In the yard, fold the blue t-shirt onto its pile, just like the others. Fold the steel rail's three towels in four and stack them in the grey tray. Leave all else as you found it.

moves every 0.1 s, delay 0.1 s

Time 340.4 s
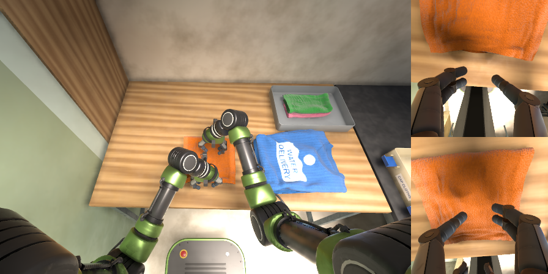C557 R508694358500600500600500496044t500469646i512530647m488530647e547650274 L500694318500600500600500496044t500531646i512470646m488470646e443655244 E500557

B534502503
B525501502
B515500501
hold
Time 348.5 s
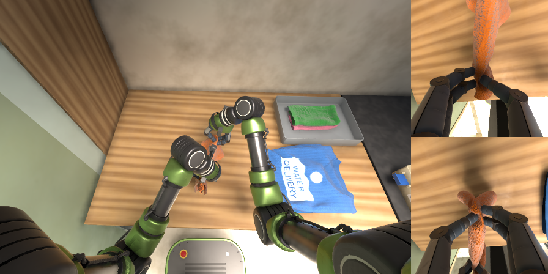C557 R511670357488599502597512479003t500490642i512510644m488510644e549650274 L496671320485595526590524465004t500509642i512485646m488491645e446655250 E500557

R508496496501507505500 L490496503511514507500
R508496497501508505500 L491497504511514507500
R508496497501508505500 L492497505512514506500
R508496497501508505500 L492497505512514506500
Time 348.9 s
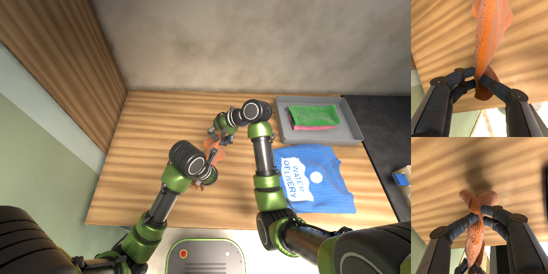C557 R514669357483598504594517471003t500490642i512510644m488510644e550651271 L493669322483590540582536455003t500509642i512485646m488491645e444655247 E500557

R508496498502508505500 L492496507512514506500
R509496498502509505500 L492496508512514505500
R509496498502509506500 L492496509512514505500
R510495499502509506500 L492496510513514505500
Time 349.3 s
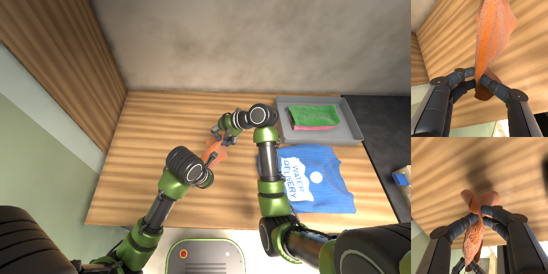C557 R516668356478597508590523463003t500490642i512510644m488510644e552652267 L490668325485583554572547448003t500508642i512485646m488491645e441655243 E500557

R510495499502509506500t500516492 L493496511513514505500
R510494499503509506500m500488495 L495496512513514505500
R511494500504510507500 L497495515513514504500
R512494501504511507500 L498495517513514504500
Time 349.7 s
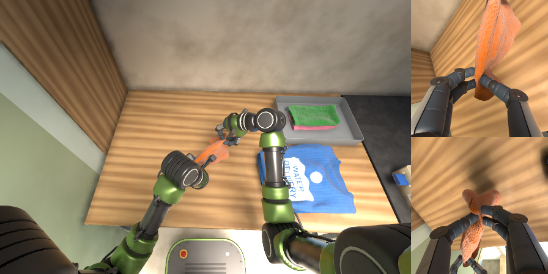C557 R519666356472595513584530455003t500490642i512510644m488510644e553653263 L489667330491573567561558445003t500508642i512486646m488491645e439655239 E500557

R513494503504511507500 L498494520513513504500
R513494506505512508500 L499494522513513505500
R514493509506512508500 L501494526513512506500
R516493512507513508500 L504494529512512506500
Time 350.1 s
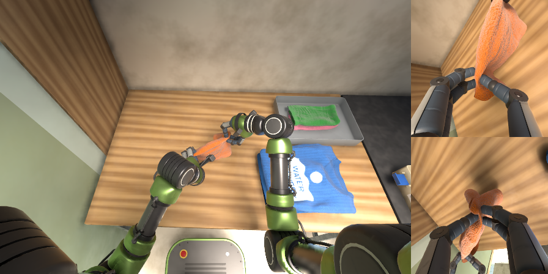C557 R523665358467592521575539447003t500490642i512510644m488509644e554654258 L489665337499563578550568446003t500508642i512486646m488491645e438655238 E500557

R517493515507513508500 L507493532511510507500
R518493517507513508500 L509493533510509507500
R518493519507512508500 L511493533508507507500
R518494520507512507500 L512493533506506508500
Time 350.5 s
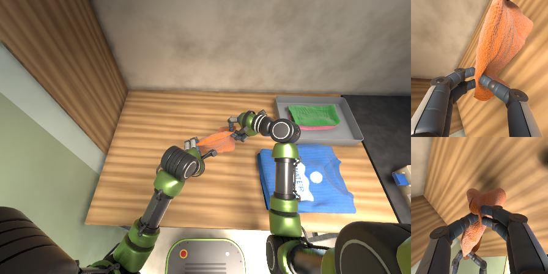C557 R528662363463587533563550440002t500490642i512510644m488509644e555655255 L491663347504553585538577449003t500508642i512486646m488491645e440655241 E500557

R518494522507511506500 L513493532505505508500
R518494523507511506500 L514493532505504508500
R517493524508510505500 L515493531504503509500
R517494525508510505500 L516493531503502509500m500512494
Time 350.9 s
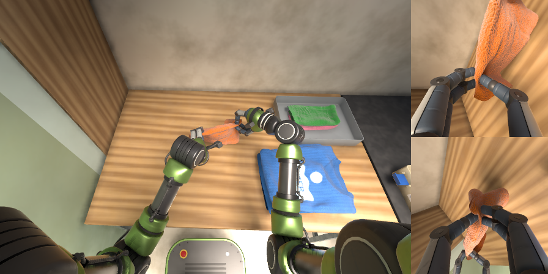C557 R534661371461581544552558437002t500490642i512510644m488509644e555655254 L496661358504549587528583452003t500508642i512486646m488491645e446655250 E500557

R517494526508509505500 L516493531502501510500
R518494526507509505500 L516493532502501510500
R518494527507509504500 L516493532502501510500
R518494527507509504500 L517493531501501510500
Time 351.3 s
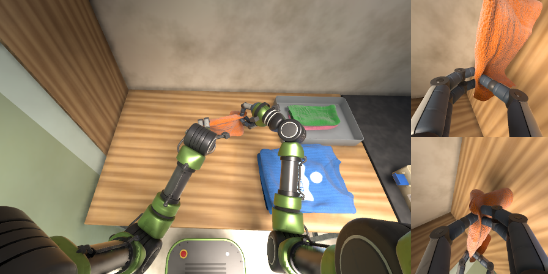C557 R540659380462575554542566438002t500490642i512510644m488509644e556654256 L501659368501547588518587454003t500508642i512486646m488491645e453654260 E500557

R517494527508509504500 L517494531501501510500
R517494527508509504500i500489496 L517494530500501510500
R514494524507507503500 L514494526500500509500
R511496519505506502500 L511495520500500507500
